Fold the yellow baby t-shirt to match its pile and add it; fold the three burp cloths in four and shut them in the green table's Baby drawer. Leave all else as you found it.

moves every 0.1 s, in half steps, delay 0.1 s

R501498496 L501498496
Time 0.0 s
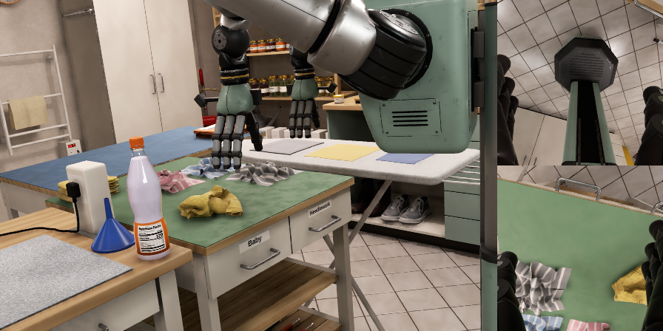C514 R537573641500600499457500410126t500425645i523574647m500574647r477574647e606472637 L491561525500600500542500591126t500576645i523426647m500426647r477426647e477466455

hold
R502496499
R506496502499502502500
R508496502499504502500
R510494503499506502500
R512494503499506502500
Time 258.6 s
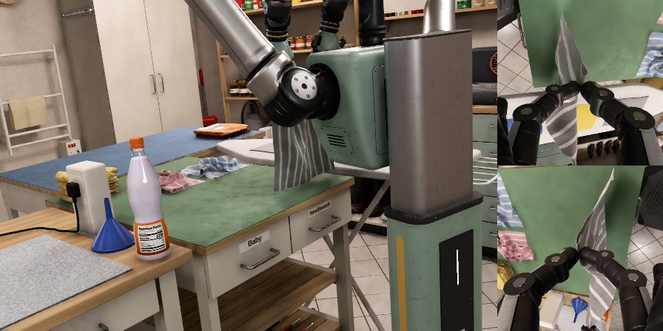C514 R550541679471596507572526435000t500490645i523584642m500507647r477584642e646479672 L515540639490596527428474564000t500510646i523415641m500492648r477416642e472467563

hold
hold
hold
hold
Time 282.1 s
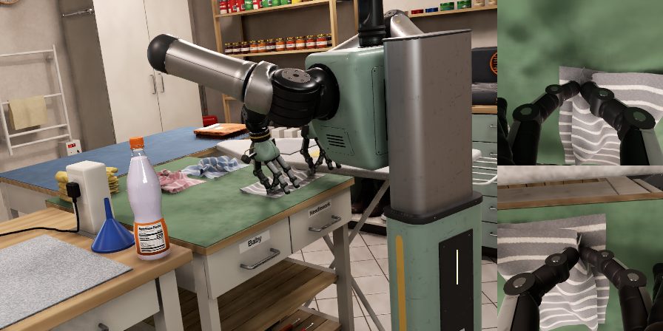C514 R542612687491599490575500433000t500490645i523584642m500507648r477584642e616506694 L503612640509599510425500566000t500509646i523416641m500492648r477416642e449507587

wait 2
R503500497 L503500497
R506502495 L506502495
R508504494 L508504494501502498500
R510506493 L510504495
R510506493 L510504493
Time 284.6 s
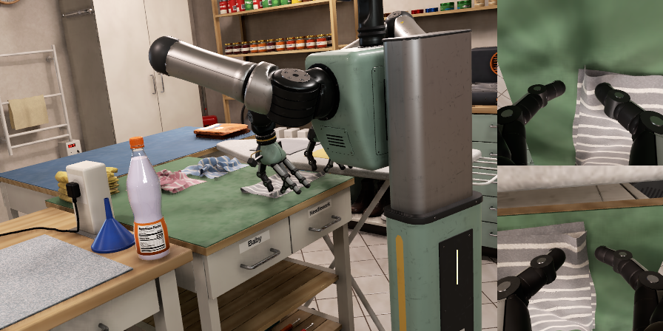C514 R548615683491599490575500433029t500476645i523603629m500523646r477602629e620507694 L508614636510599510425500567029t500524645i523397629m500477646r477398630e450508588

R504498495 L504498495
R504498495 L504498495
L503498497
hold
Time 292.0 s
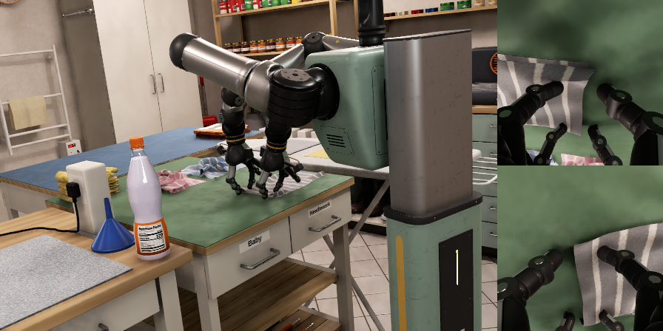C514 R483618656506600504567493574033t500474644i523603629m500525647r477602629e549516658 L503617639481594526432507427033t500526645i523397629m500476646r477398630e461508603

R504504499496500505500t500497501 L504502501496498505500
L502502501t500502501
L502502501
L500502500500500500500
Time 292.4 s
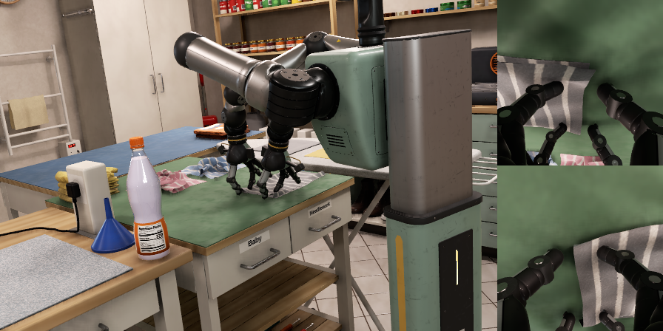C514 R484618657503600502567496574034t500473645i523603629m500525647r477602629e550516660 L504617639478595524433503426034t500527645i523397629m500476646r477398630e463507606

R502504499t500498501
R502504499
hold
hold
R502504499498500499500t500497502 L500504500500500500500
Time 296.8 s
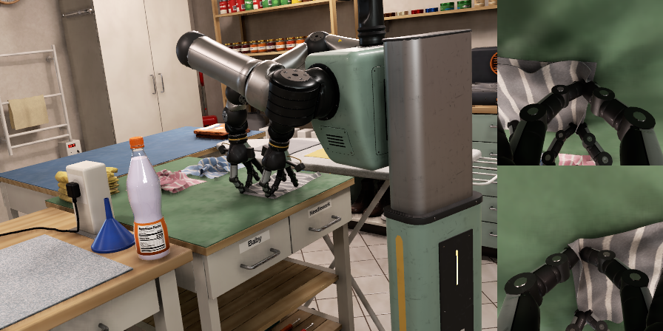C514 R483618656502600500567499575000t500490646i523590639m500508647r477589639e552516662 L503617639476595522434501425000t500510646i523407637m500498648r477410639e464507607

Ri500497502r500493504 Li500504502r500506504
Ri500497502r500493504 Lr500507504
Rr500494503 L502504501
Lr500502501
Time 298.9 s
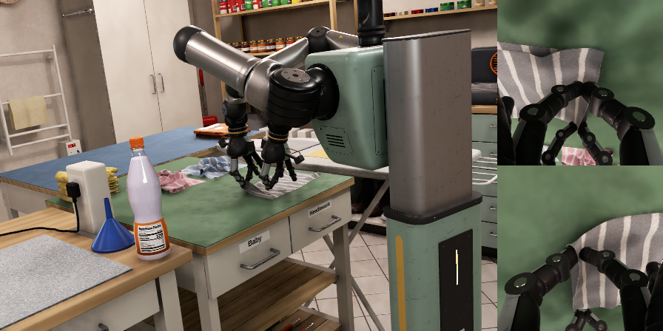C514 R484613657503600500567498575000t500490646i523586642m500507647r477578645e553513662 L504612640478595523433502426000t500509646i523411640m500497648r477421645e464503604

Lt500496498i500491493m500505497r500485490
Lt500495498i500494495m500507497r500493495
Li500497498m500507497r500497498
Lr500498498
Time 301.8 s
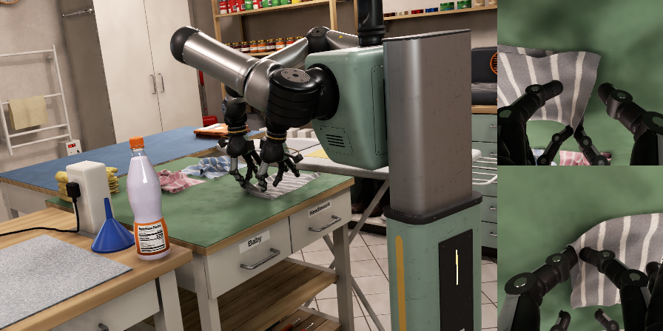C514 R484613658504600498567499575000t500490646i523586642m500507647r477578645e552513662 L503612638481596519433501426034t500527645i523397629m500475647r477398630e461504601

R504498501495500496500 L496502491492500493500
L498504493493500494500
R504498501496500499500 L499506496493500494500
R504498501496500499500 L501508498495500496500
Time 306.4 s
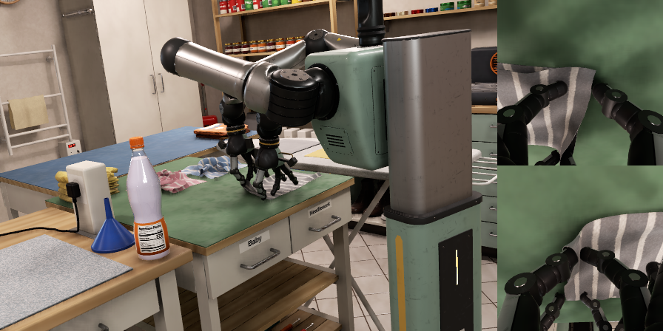C514 R485613658508599492566501575000t500490646i523586642m500506646r477578645e551515660 L502618637489599510433500426022t500521645i523397629m500481646r477398630e455510598

Lt500495500m500505500
L501506496t500495500m500505500
R502498501502500501500 Lt500495500m500505500
Lt500495500m500504500
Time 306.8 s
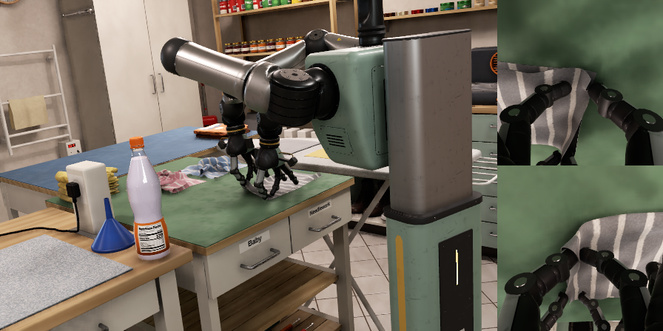C514 R485613659508599492567500575000t500490646i523586642m500506646r477578645e551515660 L502618637489599510433500426015t500517645i523397629m500484646r477398630e455510598

Rt500512494 Lt500494500m500504500
Lm500504501
L504504501t500494499m500504500
Lt500494499m500505500
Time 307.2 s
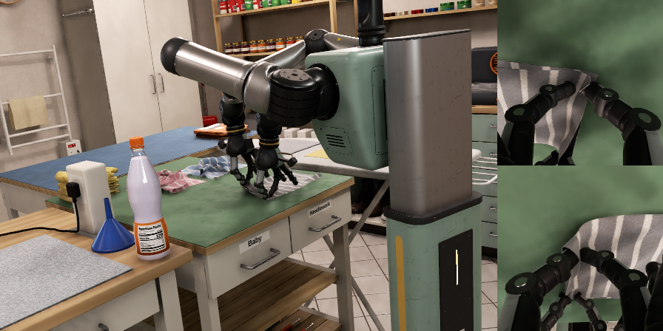C514 R485613658508599492566500575000t500491645i523586642m500506646r477578645e551515660 L501618636489599509433499426006t500513645i523397629m500489647r477398630e456510598

Lt500494499m500505500
Lm500505500
L502506499t500496500m500505500
Lt500495498i500501501m500506498
L503506497t500490496i500505504m500512495r500503502
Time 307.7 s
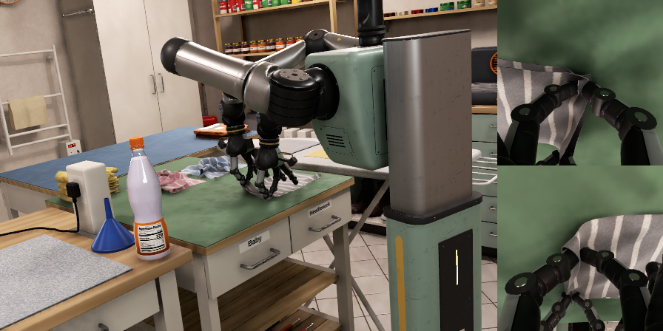C514 R485613658508599493566500575000t500491645i523586642m500506646r477578645e551515660 L502617637489599510433500426001t500511646i523397629m500492647r477398630e456510598

Lt500486494i500506505m500518491r500506505
Li500506505r500507505
L504504499i500506505r500506505
Li500506505r500506505
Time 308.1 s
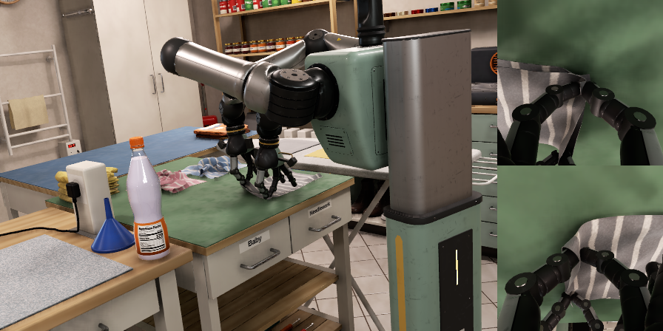C514 R485613658508599492566500575000t500491645i523586642m500506646r477578645e551515660 L501618636489599509433499426000t500510645i523403634m500494646r477404634e456510598

Li500507505r500507504
L504506499i500507505r500507504
Lr500505503
Li500504503r500507504
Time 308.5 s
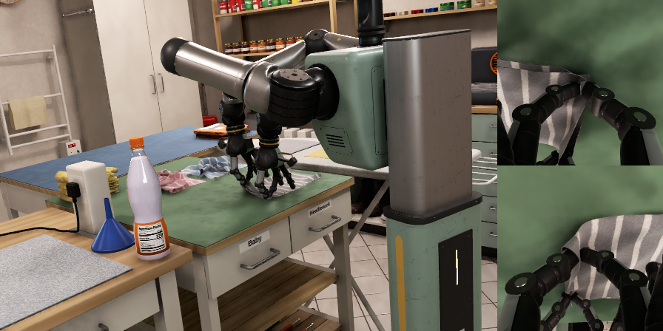C514 R485613658508599493566500575000t500491645i523586642m500506646r477578645e551515660 L501618636489599509433499426000t500510645i523411640m500494646r477412640e456510598

L504504499i500502501r500507504
Li500501500
L504506499i500499499r500505502
Lr500504502
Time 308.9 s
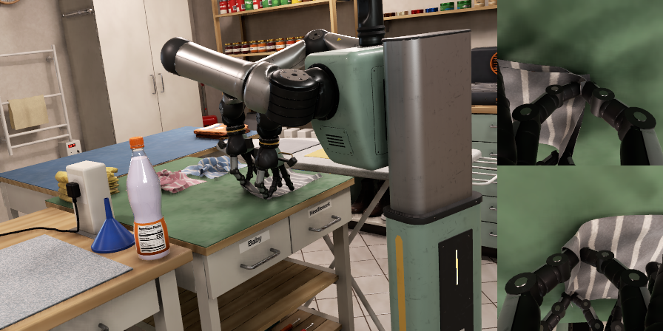C514 R485613659508599492566500575000t500491645i523586642m500506646r477578645e551515660 L501618636489599509433499426000t500510645i523416643m500494646r477418643e456510598

hold
L504504499r500502501
hold
hold
L504506499
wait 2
L506500502
L508494502
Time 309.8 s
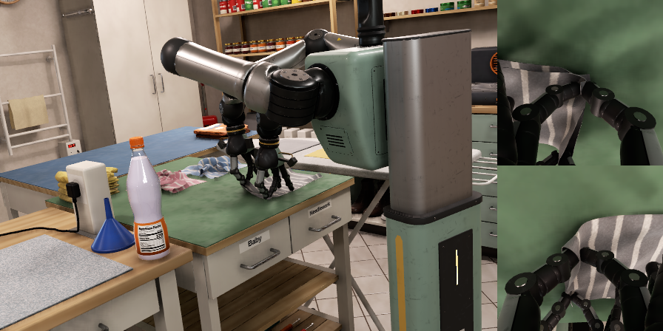C514 R485613658508599493566500575000t500491645i523586642m500506646r477578645e551515660 L501618636489599509433499426000t500510645i523416643m500494646r477422645e456510598

L509486505502498499500
L511480505t500489495m500514494
L509478505t500492497m500509496
L507480504t500493497i500494496m500507497r500498499
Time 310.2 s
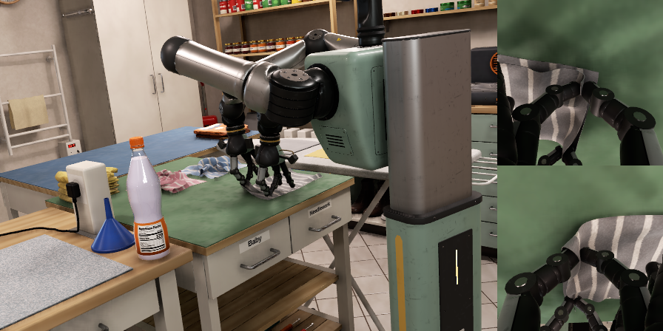C514 R485613659508599492566500575000t500491645i523586642m500506646r477578645e551515660 L503615637489599510434501425000t500510646i523416643m500494646r477422645e456509598

L507486506i500493496r500496498
L505490504r500495498
L504494501i500494496r500496498
Lr500497498
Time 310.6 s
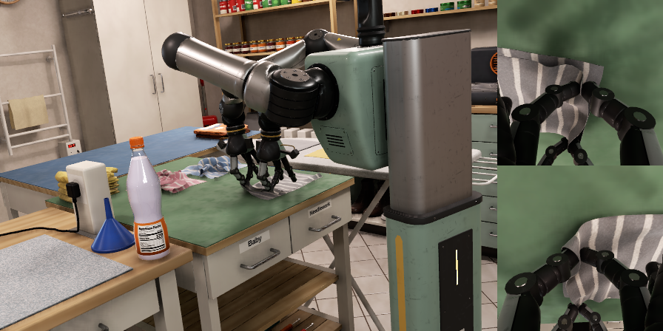C514 R485613659508599492566500575000t500491645i523586642m500506646r477578645e551515660 L504612639489599510434501425000t500510646i523411640m500493646r477418643e457507598

hold
hold
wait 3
L502498499502500501500
hold
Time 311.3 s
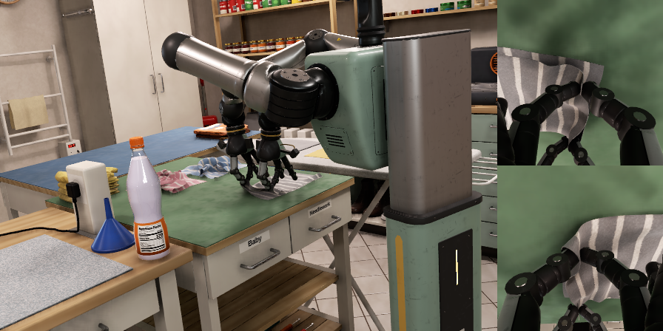C514 R485613659508599492566500575000t500491645i523586642m500506646r477578645e551515660 L504612639489599510434501425000t500510646i523408638m500493646r477416642e457507598

hold
hold
hold
hold
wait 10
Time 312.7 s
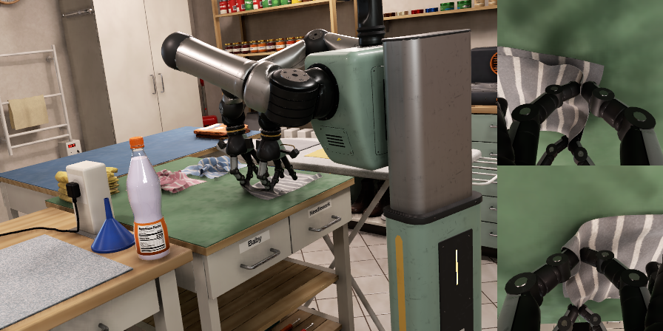C514 R485613659508599492566500575000t500491645i523586642m500506646r477578645e551515660 L504612639489599511434501425000t500510646i523408638m500493646r477416642e457507598

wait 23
L502500499
L501504496
L497508495
L497508495498500501500
L497508495
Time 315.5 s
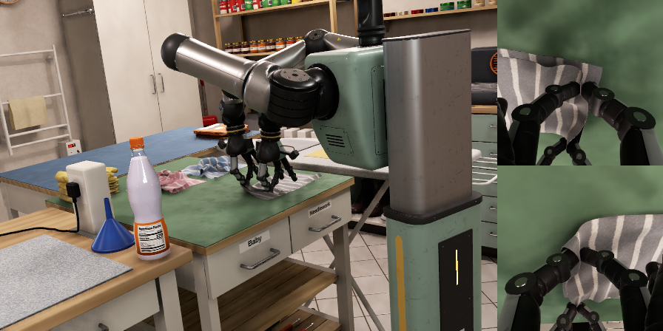C514 R485613659508599492566500575000t500491645i523586642m500506646r477578645e551515660 L503613638489599511434501425000t500510646i523408638m500493646r477416642e456507598

R504498499 L499508496
L499506496
L499502496
hold
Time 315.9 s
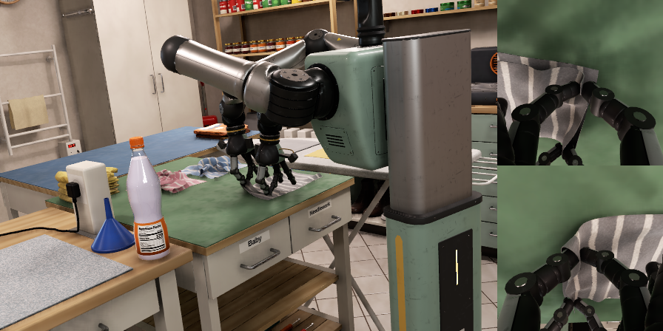C514 R485613659508599492566500575000t500491645i523586642m500506646r477578645e551515661 L502615637489599510434500425000t500510646i523408638m500493646r477416642e456509598

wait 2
Li500499499r500499500
Lt500498498i500497498m500503498r500495498
Lt500507499i500494495m500493500r500488493
Lt500514499i500493494m500485500r500485490
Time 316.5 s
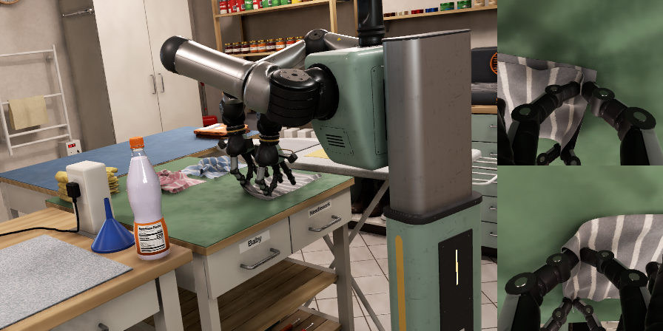C514 R485613659508599492566500575000t500491645i523586642m500506646r477578645e551515661 L502615637489599510434500425000t500510645i523406636m500492646r477411640e456509598

Lt500515500i500493494m500484501
Lt500511500i500493494r500492493
Lm500495500
Lr500497497
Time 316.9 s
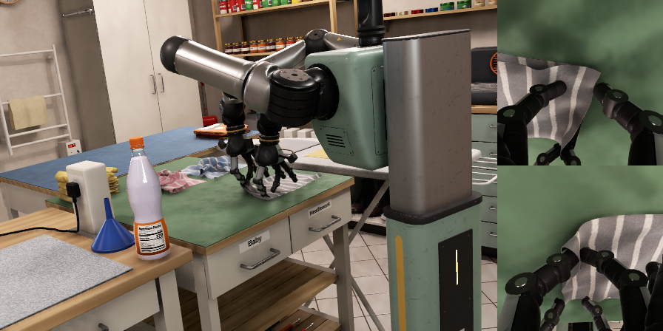C514 R485613659508599492566500575000t500491645i523586642m500506646r477578645e551515661 L502615637489599510434500425028t500523645i523399630m500478647r477400632e456509598

Lr500497498
Lr500497498
Lr500496497
Lr500498498
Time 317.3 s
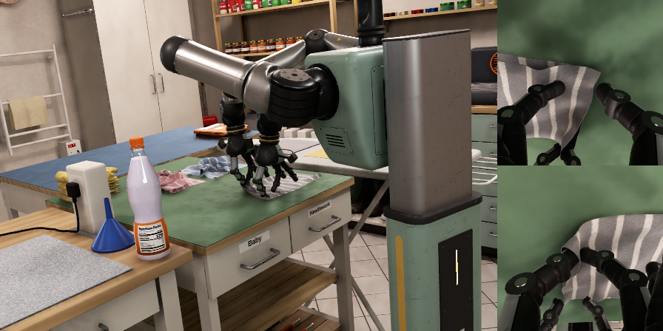C514 R485613659508599492566500575000t500491645i523586642m500506646r477578645e551515661 L502615637489599510434500425030t500525645i523397629m500477647r477398630e456509598

hold
L502496499
L504492499498500499500
L504486501
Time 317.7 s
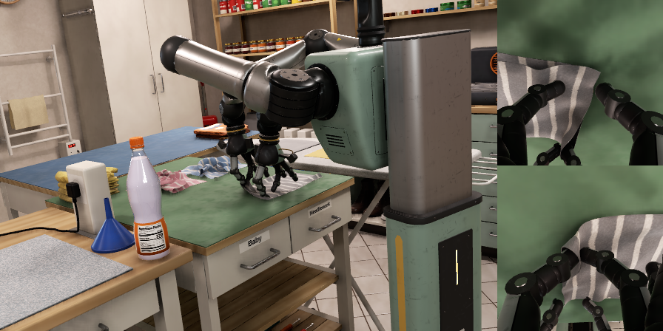C514 R485613659508599492566500575000t500491645i523586642m500506646r477578645e551515661 L502615637489599509434500425030t500525645i523397629m500477647r477397629e456508597

L503484503
L505486504
L508490507
L508492507
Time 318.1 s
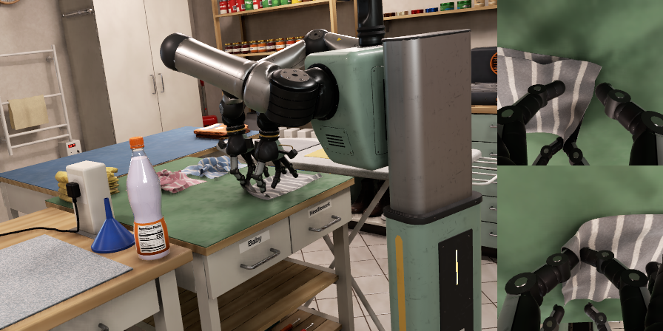C514 R485613659508599492566500575000t500491645i523586642m500506646r477578645e551515661 L503612638489599509434500425030t500525645i523397629m500477647r477397629e456507597

L508494507
hold
hold
L502498499501500498500
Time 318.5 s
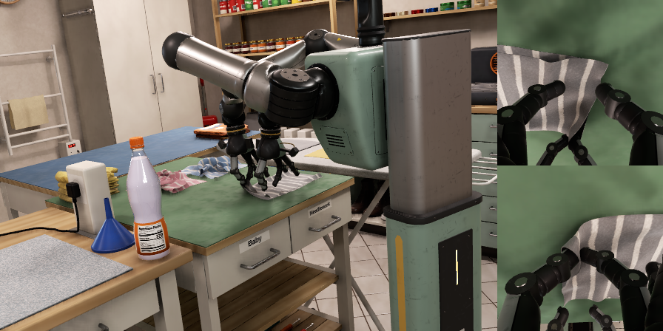C514 R485613659508599492566500575000t500491645i523586642m500506646r477578645e551515661 L503611639489599509434500425030t500525645i523397629m500477647r477397629e457506598

hold
L502498499500500500500
L502500499
L503502503
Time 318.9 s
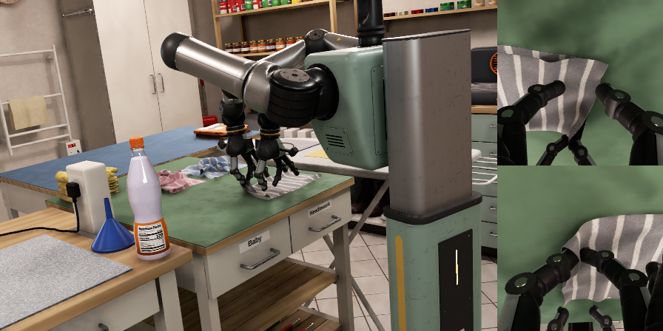C514 R485613659508599492566500575000t500491645i523586642m500506646r477578645e551515661 L503611639490599509434500425030t500525645i523397629m500477647r477397629e456507597

L505506506
L505512506498500499500e505504510
L503516505
L503514503
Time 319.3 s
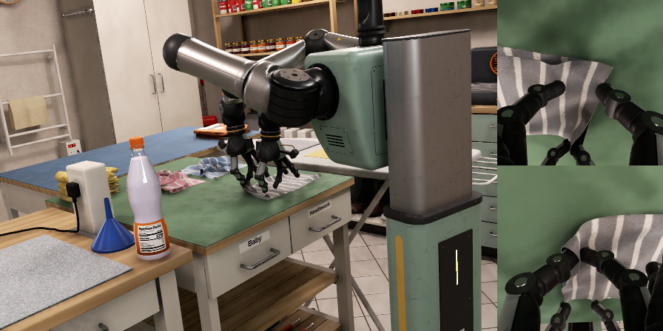C514 R485613659508599492566500575000t500491645i523586642m500506646r477578645e551514661 L504613640490599508434500425030t500525645i523397629m500477647r477397629e457507599

L504514501
L502512501
L502508499
hold
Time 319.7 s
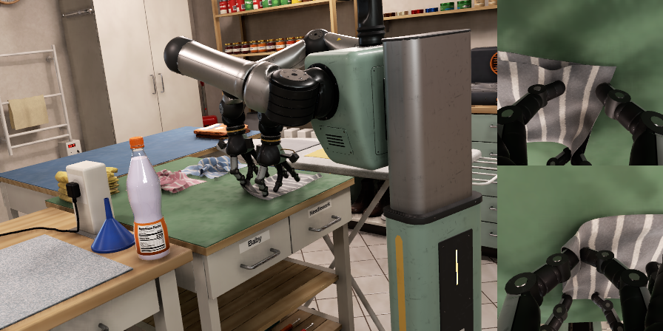C514 R485613659508599492566500575000t500491645i523586642m500506646r477578645e551514661 L504617640490599508434500425030t500525645i523397629m500477647r477397629e457509600

hold
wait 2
L502502501
L502504501
L502506501
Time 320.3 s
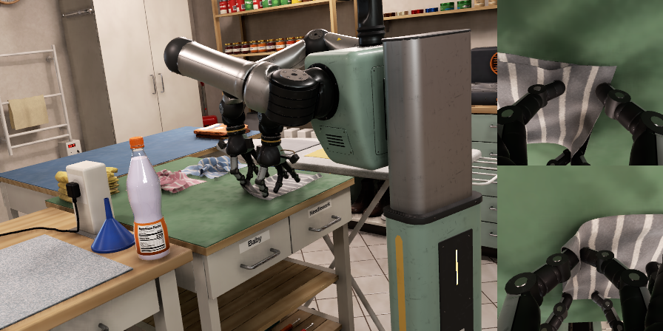C514 R485613659508599492566500575000t500491645i523586642m500506646r477578645e551514661 L504617640490599508434500425030t500525645i523397629m500477647r477397629e457510601

L502506501
L501506498500500500500
L501506498
Lm500498501
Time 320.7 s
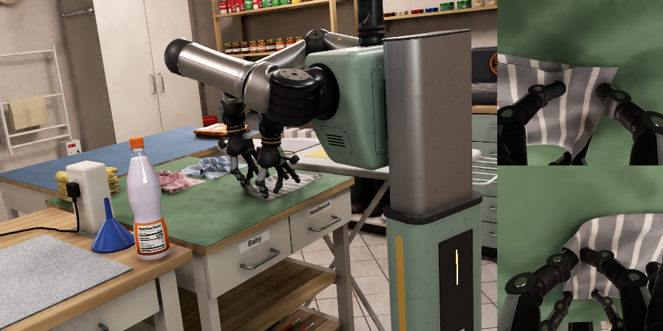C514 R485613658508599493566500575000t500491645i523586642m500506646r477578645e551514661 L504618641491599509433500425029t500525645i523397629m500478646r477397629e457511601

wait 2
Lt500498500m500501501
Lt500496501m500503501
hold
Lt500496500m500504500
L502506499t500494500m500504501
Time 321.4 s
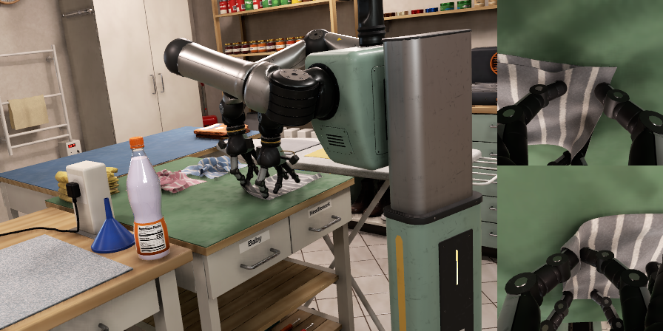C514 R485613658508599493566500575000t500491645i523586642m500506646r477578645e551515661 L503618640491599508434500425026t500523645i523397629m500480646r477397629e457511601

Lm500504500
Lm500504500
L502504499t500494499m500505500
Lt500494499
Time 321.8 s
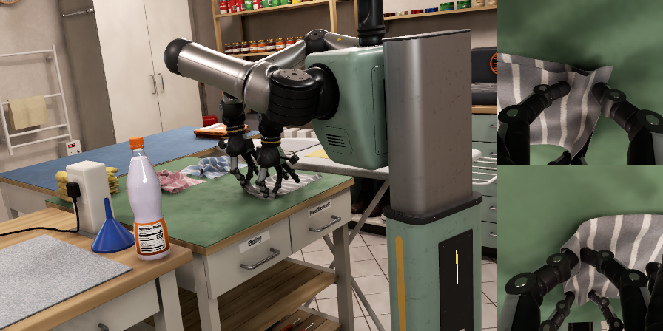C514 R485613658508599492566500575000t500491645i523586642m500506646r477578645e551515661 L503618640490599508434500425019t500520645i523397629m500483646r477397629e457510601

Lt500494499m500504500
L502506499t500495500m500504500
Lt500495500m500504500
Lm500504500
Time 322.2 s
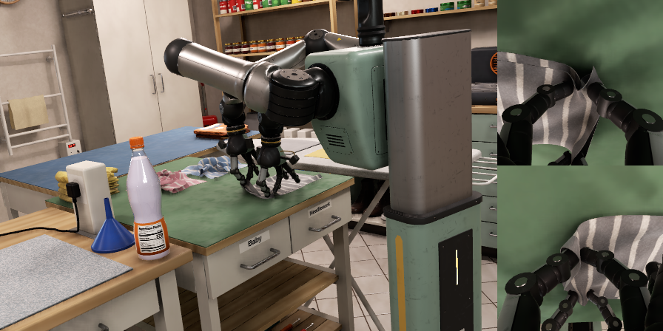C514 R485613658508599493566500575000t500491645i523586642m500506646r477578645e551514661 L504618641490599509434500425012t500516645i523397629m500486646r477397629e457511601

Lt500495500m500504500
Lt500495500m500505500
Lt500495500
Lt500494500m500505500
Lt500494499m500501500
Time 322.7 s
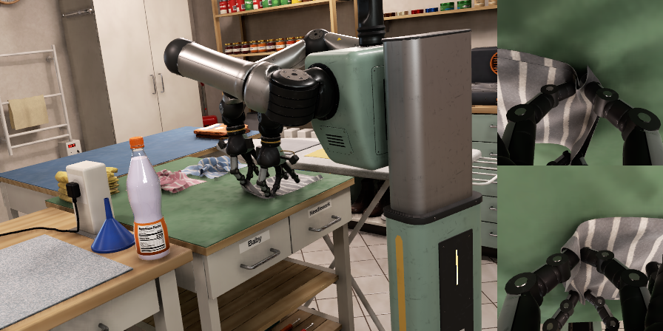C514 R485613658508599493566500575000t500491645i523586642m500506646r477578645e551515661 L503617640490599508434500425006t500512646i523397629m500489647r477397629e457510601

L504506499t500497499m500503499
Lt500493497i500502502m500510496r500503502
Lt500489495i500506505m500516493r500506505
Lt500487494m500518492r500506505
Li500506505r500506505
Li500506505r500506505
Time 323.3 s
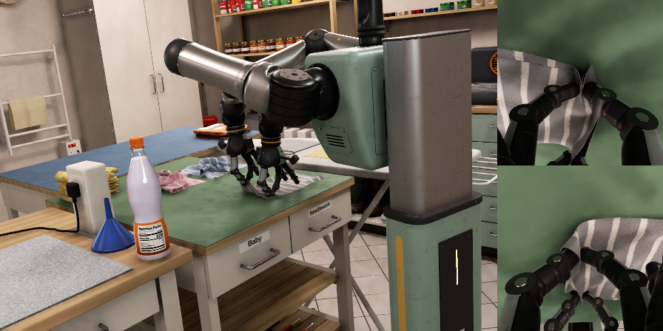C514 R485613658508599492566500575000t500491645i523586642m500506646r477578645e551515661 L503618640490599508434500425001t500511645i523402633m500493645r477402633e457510601

Li500506505m500514494r500507505
Li500507505r500507504
Lr500507504
L502506499r500507504
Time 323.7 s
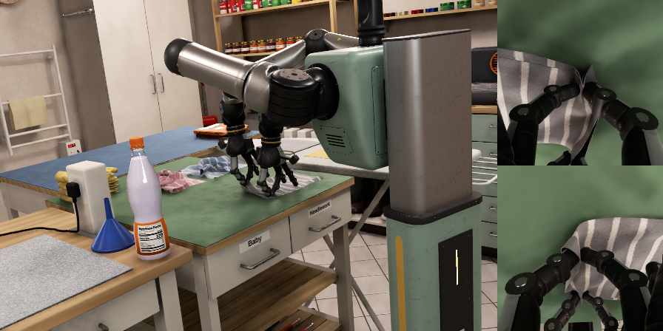C514 R485613658508599493566500575000t500491645i523586642m500506646r477578645e551515661 L503618640490599508434500425001t500511645i523409639m500493645r477411639e457510601

Li500503502r500507504
Li500504502r500507504
Lr500507503
hold
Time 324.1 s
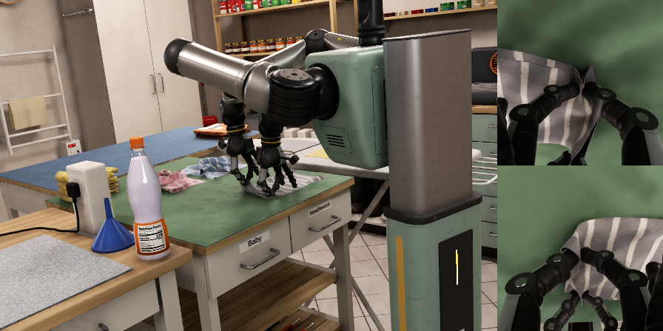C514 R485613659508599493566500575000t500491645i523586642m500506646r477578645e551515661 L503618640490599508434500425001t500511645i523414642m500493645r477418643e457510601

Li500503502
Li500504502
hold
Li500501500
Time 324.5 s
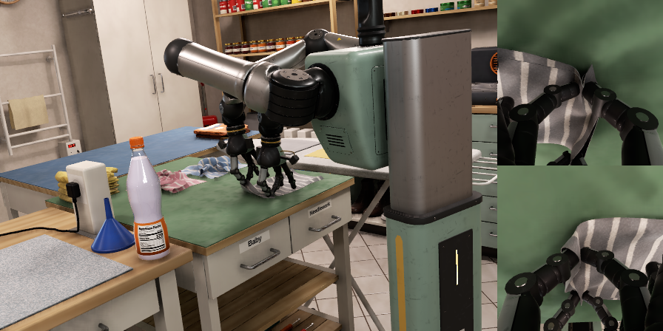C514 R485613658508599492566500575000t500491645i523586642m500506646r477578645e551515661 L503618640490599508434500425001t500511645i523418644m500493645r477422645e457510601

Li500502500
Li500502501
Li500504501
hold
Li500502501
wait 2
L504502501
